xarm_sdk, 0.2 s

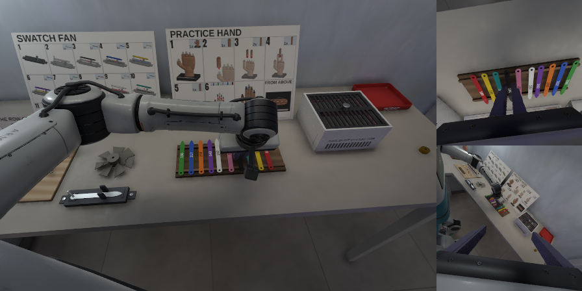R 300 -362 422, 54 55 -64, 83 -47 29, 128. L 536 78 33, 40 16 -90, -37 93 0, 12. Base. Head 17 49. Camera 145 23 516, 63 19 -75, 29 -96 0
right.set_servo_cartesian([300.1, -362.1, 422.5, 155.2, -45.6, 78.8])
right.set_gripper_position(850)
left.set_servo_cartesian([536.0, 77.9, 33.4, -180.0, 25.4, -158.1])
left.set_gripper_position(82)
base.move(0.0, 0.0, 0.0)
head.move(17.2, 48.6)

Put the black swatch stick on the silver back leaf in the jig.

right.set_servo_cartesian([300.0, -362.1, 422.5, 155.2, -45.6, 78.8])
left.set_servo_cartesian([535.4, 79.8, 43.4, -180.0, 25.4, -158.6])
left.set_gripper_position(61)
base.move(-0.2, -0.1, 0.0)
